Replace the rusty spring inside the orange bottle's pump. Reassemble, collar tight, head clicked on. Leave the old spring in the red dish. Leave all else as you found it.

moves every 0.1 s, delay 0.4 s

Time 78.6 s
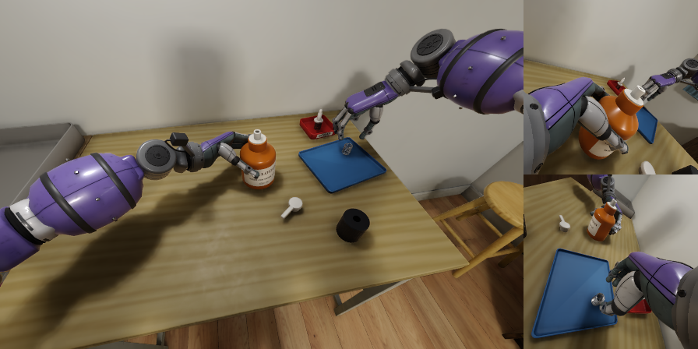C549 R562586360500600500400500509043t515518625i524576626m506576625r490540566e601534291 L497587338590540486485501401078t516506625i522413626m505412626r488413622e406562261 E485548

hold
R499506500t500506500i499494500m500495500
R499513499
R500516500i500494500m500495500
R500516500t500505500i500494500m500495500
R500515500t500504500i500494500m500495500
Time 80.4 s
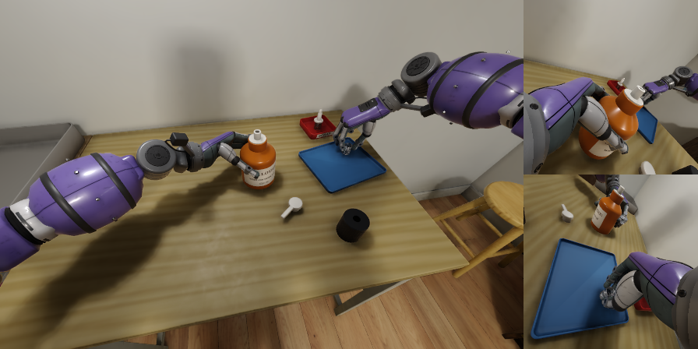C549 R562596360500600500400500509016t515530624i524560626m506561625r490540565e600537291 L497587338590540486485501401078t516506625i522413626m505412626r488413622e406562261 E485548

R499489500r500500497
R497478500
R487472496m500496498r500501497e503486499
R476469492
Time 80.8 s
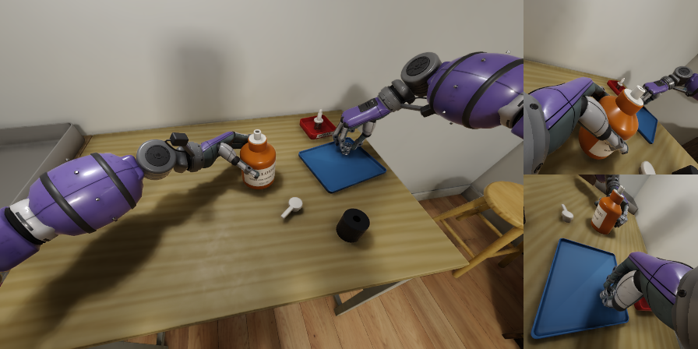C549 R562596360500600500400500509015t515530624i525560626m506561625r490540561e601537291 L497587338590540486485501401078t516506625i522413626m505412626r488413622e406562261 E485548

R466468488t502511497r500501498
R460469486499500500500r500501499
R458469485r500501499
R458470485r500501499
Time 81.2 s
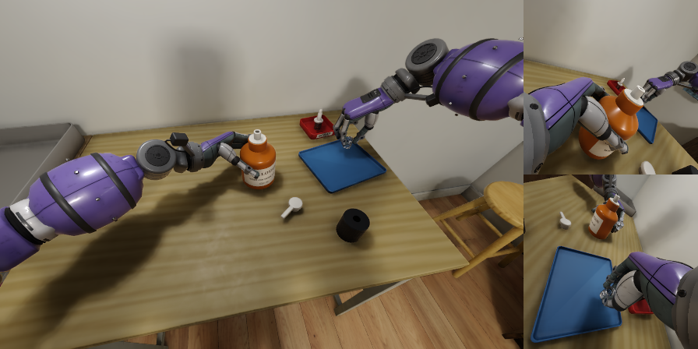C549 R558586359500600500400500509015t515530624i525560626m506561625r490541558e602533290 L497587338590540486485501401078t516506625i522413626m505412626r488413622e406563261 E485548

R457470485e492486507
R456469485e489484509
R457470485e487486510
R456473484e484487511
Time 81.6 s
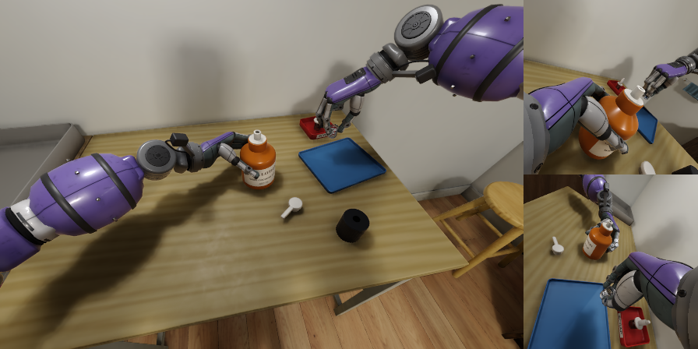C549 R541573353500600500400500509015t515530624i525560626m506561625r490542556e601529291 L497587338590540486485501401078t516506625i522413626m505412626r488413622e406563261 E485548

R453478483e481488513
R451485483e478490514
R456494485e478492513
R462500486e482495510
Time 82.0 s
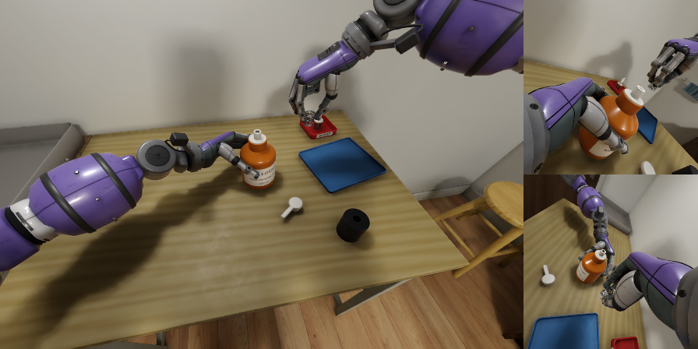C549 R522559346500600500400500509015t515530624i525560626m506561625r490543556e595522295 L497587338590540486485501401078t516506625i522413626m505412626r488413622e406562261 E485548

R476507491
R488511496
R496510499i498492497r500501500
R499505500
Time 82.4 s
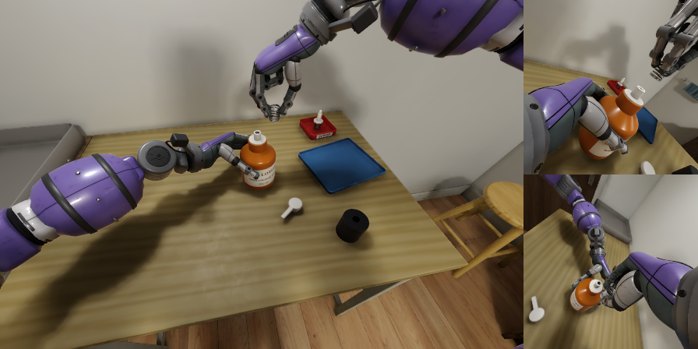C549 R502554339500600499400500509015t515530624i525560626m506561625r490543556e586518301 L497587338590540486485501401078t516506625i522413626m505412626r488413622e406563261 E485548

hold
hold
hold
Rt503512497
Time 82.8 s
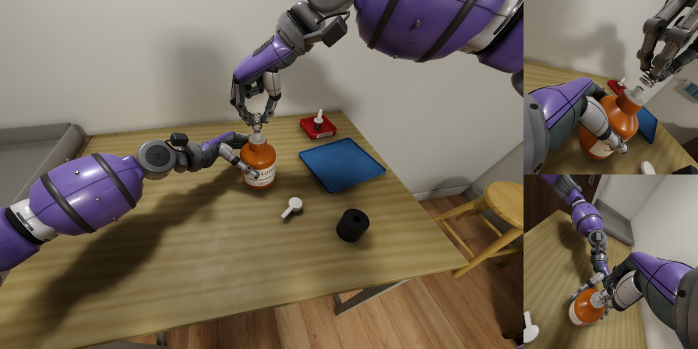C549 R497558337500600499400500509015t515530624i525559626m506561625r490543556e585519302 L497587338590540486485501401078t516506625i522413626m505412626r488413622e406562261 E485548

Rt503513497
hold
Rm500496498
Ri498491497
Rt502514496m500495498
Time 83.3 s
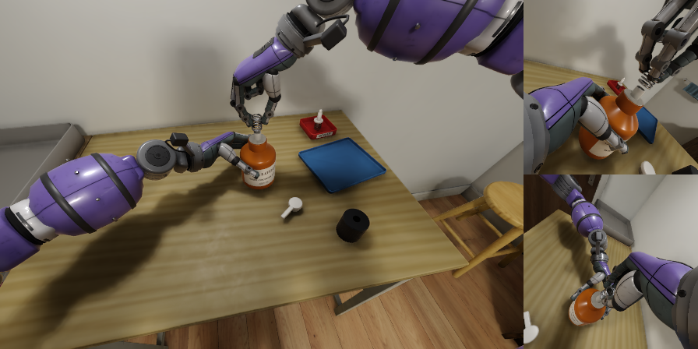C549 R497558337500600499400500509015t515530624i525559626m506561625r490544556e585520302 L497587338590540486485501401078t516506625i522413626m505412626r488413622e406563261 E485548

R500502501
R501503501501500500500
R501505500
R500506500
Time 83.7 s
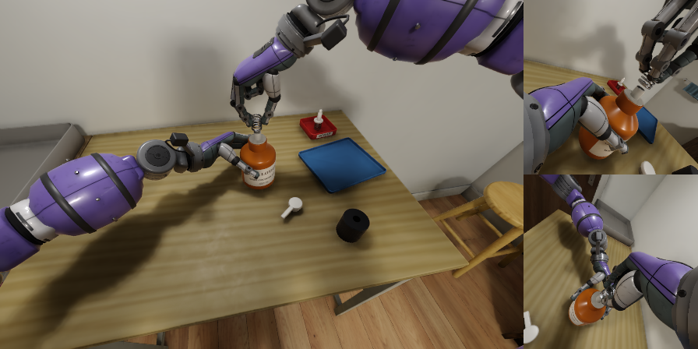C549 R497558337500600499400500509015t516530625i525559626m506561624r490544556e585520302 L497587338590540486485501401078t516506625i522413626m505412626r488413622e406563261 E485548

R500507501
R500509501
R500510500
R500509500
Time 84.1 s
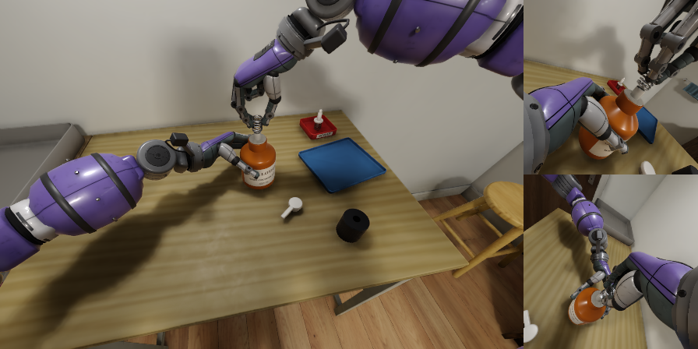C549 R497559337500600500400500509015t515531625i525559626m506561624r490544556e585520302 L497587338590540486485501401078t516506625i522413626m505412626r488413622e406563261 E485548

R500505500
hold
hold
R500500501500499500500t501511497i498493498m500497499 Lt500473503r499504500
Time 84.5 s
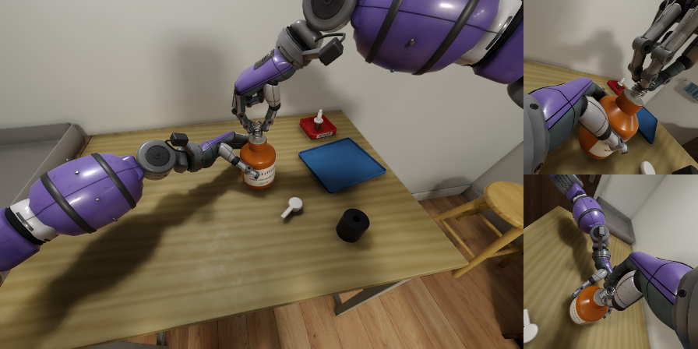C549 R497563337500600500400500509015t515531625i525559626m506561625r490544556e586522302 L497587338590540486485501401078t516506625i522413626m505412626r488413622e406563261 E485548

R500501501500498500500t500504499i499498499m500499499
Rt500499500i500501500m500501500
Rt500499500i500501500m500501500
Rt500498500i500502500m500502500
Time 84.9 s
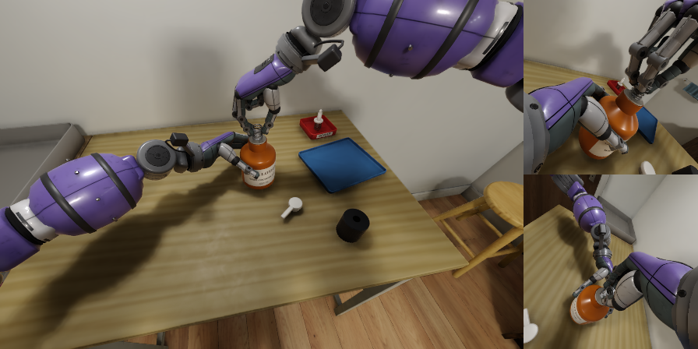C549 R497564337500600500400500508015t515530625i525560626m506561625r490544556e586522302 L497587338590540486485501401078t516506625i522413626m505412626r488413622e406563261 E485548

R500499500t500498500i500502500m500502500
R500489500500501500500t500495500i500507500m500506500r500499502
R501479502500502500500t500491500i500512500m500510501r500499505e500489498
R506479507500503500500t500493500r500499505e501489498
R513483515500504500500i499505499r500499505e502494498
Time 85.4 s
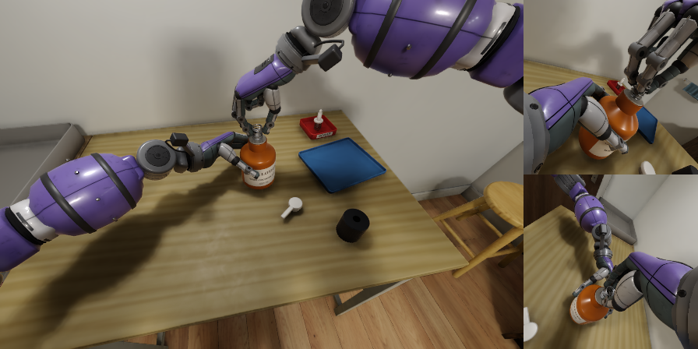C549 R497564337500600500400500507019t515528625i524562626m506563625r490544556e585523302 L497587338590540486485501401078t516506625i522413626m505412626r488413622e406563261 E485548

R522492526500506500500t500499500r500499505e505499497
R530499535500509500500r500498504e506502497
R534506539500510500500r500499503e506503497
R536510540500511500500
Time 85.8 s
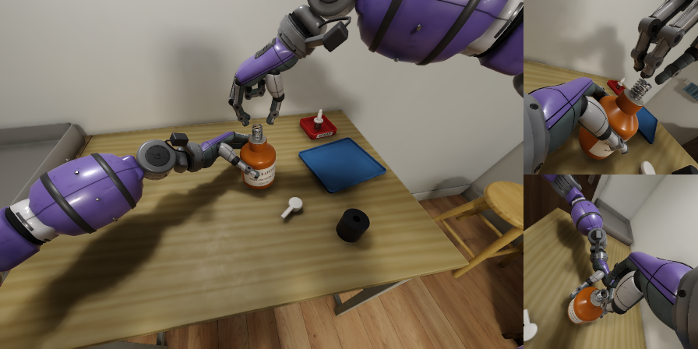C549 R499557339500600500401500510037t515520625i524573626m506573626r490542561e586519301 L497587338590540486485501401078t516506625i521413626m505412626r488413622e406563261 E485548

R535514540500511500500
R535518540500511499500
R535519540500511499500
R535519540501511500500
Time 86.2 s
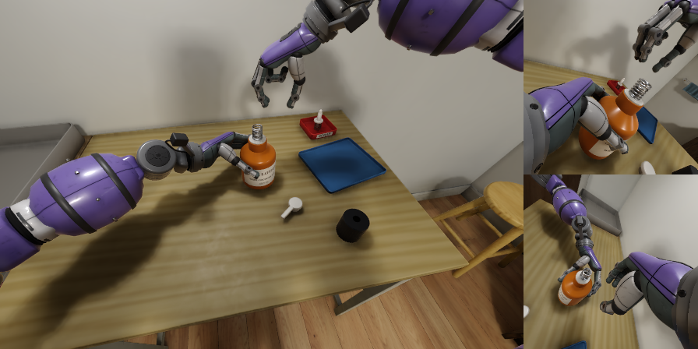C549 R512557354500600500403500524038t515520625i523573625m506573626r490540565e588521300 L497587338590540486485501401078t516506625i521413626m505412626r488413622e406563261 E485548

R534519539501511500500e490506506
R534520539501511499500e484505509
R532520538501511499500e478507511
R528521534500509499500
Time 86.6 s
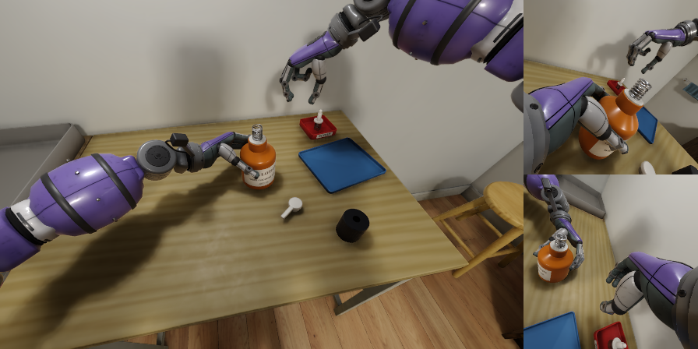C549 R528564371500600499408500539038t515520625i523573625m506573626r490541566e586525302 L497587338590540486485501401078t516506625i521413626m505412626r488413622e406563261 E485548

R518520522500506499500
R508518510501503499500
R503511504
R501505502
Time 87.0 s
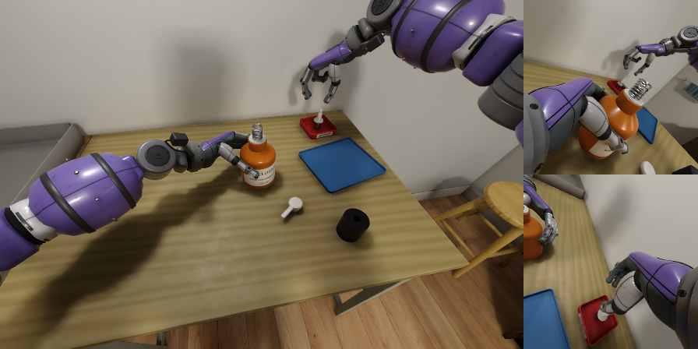C549 R542572387500600500416500554038t515520625i523573625m506573626r490541566e576528306 L497587338590540486485501401078t516506625i521413626m505412626r488413622e406563261 E485548

R500502501500500500500
R500501501
hold
hold
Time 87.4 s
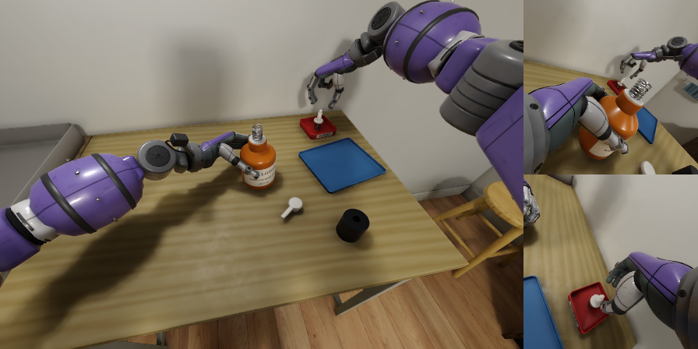C549 R546579392500600500418500557038t515520625i523573625m506573626r490541566e573531308 L497587338590540486485501401078t516506625i521413626m505412626r488413622e406563261 E485548

hold
R500508500t500506500i500496501m500494500
R500515499
R500519499t500506500i500495500m500494500
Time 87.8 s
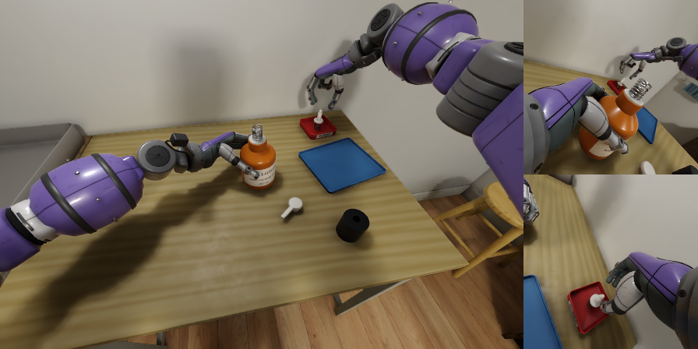C549 R546579392500600500418500557038t515520625i523573625m506573626r490541566e573531308 L497587338590540486485501401078t516506625i521413626m505412626r488413622e406563261 E485548

R500519500t500506500i500493500m500494500 Lt499473503r501505500
R500518500t500505500i500494500m500494500
R500515500t500505500i500494500m500494500
R500508500t500505500i500493500m500494500
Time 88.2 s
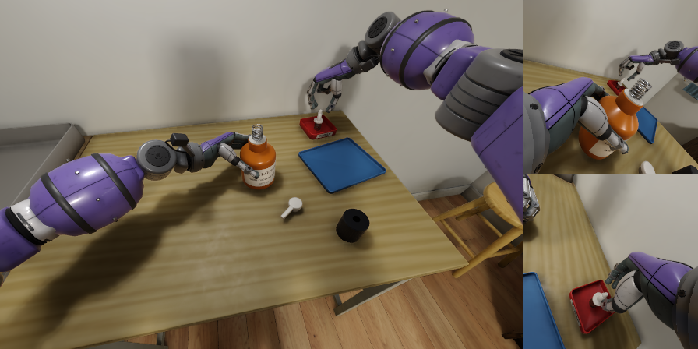C549 R546584391500600500418500557028t515525625i523569626m506567626r490541566e573533307 L497587338590540486485501401078t516506625i521413626m505412626r488413622e406563261 E485548

Rt500505500i500494500m500494500
Rt500506500i500494500m500494500
Rt500506499i500493499m500494499
Rt500501499i500493499m500499499
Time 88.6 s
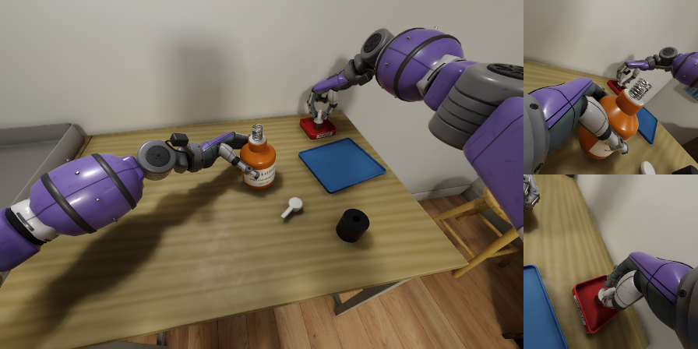C549 R546590391500600500418500557014t515532625i524561626m506560626r490541566e573536307 L497587338590540486485501401078t516506625i521413626m505412626r488413622e406563261 E485548

Rt500506498i500498499m500497498
Rt501512496i499497498m499495497r500500498
Rt501514496m499494497r500500497
Ri499496498
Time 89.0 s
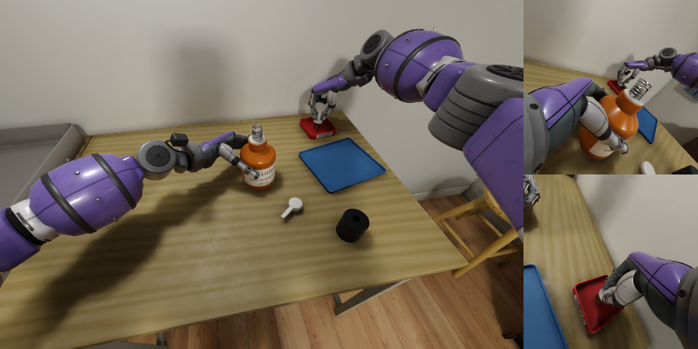C549 R546590391500600500418500557006t515534625i524554626m506556626r490541566e573536307 L497587338590540486485501401078t516506625i521413626m505412626r488413622e406563261 E485548

Rt501511497r500500497
Ri498495498r500500497
hold
R500499501r500501497
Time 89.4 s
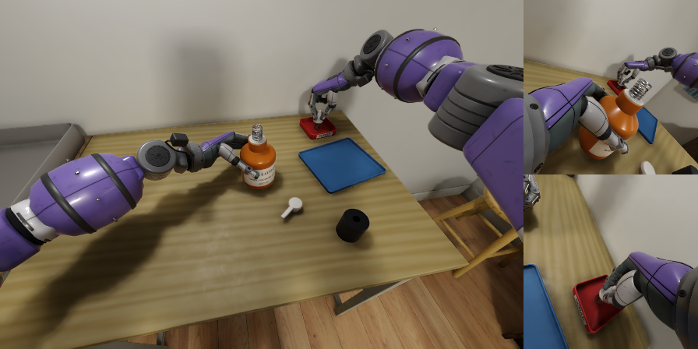C549 R546590391500600500418500557004t515536624i524555625m506556625r490541563e573536307 L497587338590540486485501401078t516506625i521413626m505412626r488413622e406563261 E485548

R499490501
R499479500500500501500
R497470497m500494498r500501497
R493466492500498500500e514481496
